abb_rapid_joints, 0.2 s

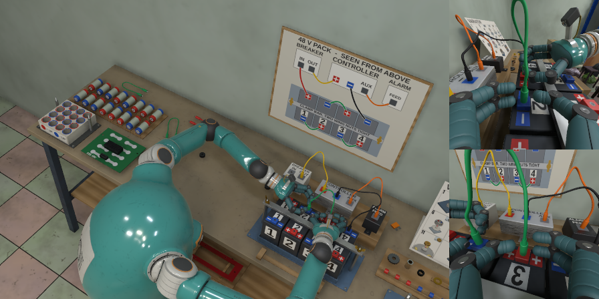R joints 89 61 -65 93 -75 18 -116, 660 -33 155, 51 79 -32, 85 -52 9, 24, tips 0 -21 130, 12 20 131, -12 20 131. L joints 75 59 -51 116 -149 32 -41, 601 17 154, 68 -69 -26, -71 -71 1, 24, tips 0 21 130, 12 -20 130, -12 -20 131. Torso joints 423. Base. Camera -16 -955 1603, 19 66 -73, 97 -22 5
T_ROB_R: MoveAbsJ [89.2,61.4,-64.9,92.7,-74.5,18.0,-116.5], vmax, fine, tool0;
T_ROB_R: g_MoveTo 24.1;
T_ROB_R: Set_thumb [0.0,-21.1,129.7];
T_ROB_R: Set_index [11.5,20.2,130.6];
T_ROB_R: Set_middle [-11.5,20.1,130.8];
T_ROB_L: MoveAbsJ [74.9,59.2,-51.4,115.6,-149.2,32.0,-41.1], vmax, fine, tool0;
T_ROB_L: g_MoveTo 24.4;
T_ROB_L: Set_thumb [0.0,21.4,129.7];
T_ROB_L: Set_index [11.5,-20.1,130.4];
T_ROB_L: Set_middle [-11.5,-20.0,130.6];
Set_torso [423.3];
Set_base [0.0,0.0,0.0];

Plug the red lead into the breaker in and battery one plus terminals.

T_ROB_R: MoveAbsJ [88.4,63.0,-64.2,94.2,-74.0,18.2,-116.8], vmax, fine, tool0;
T_ROB_R: g_MoveTo 24.4;
T_ROB_R: Set_thumb [0.0,-21.0,129.7];
T_ROB_R: Set_index [11.5,20.0,130.7];
T_ROB_R: Set_middle [-11.5,20.2,130.9];
T_ROB_L: MoveAbsJ [74.1,60.7,-50.7,117.4,-148.9,32.2,-40.8], vmax, fine, tool0;
T_ROB_L: g_MoveTo 24.6;
T_ROB_L: Set_thumb [0.0,21.5,129.7];
T_ROB_L: Set_index [11.5,-20.1,130.3];
T_ROB_L: Set_middle [-11.5,-19.7,130.6];
Set_base [-0.1,0.1,0.0];
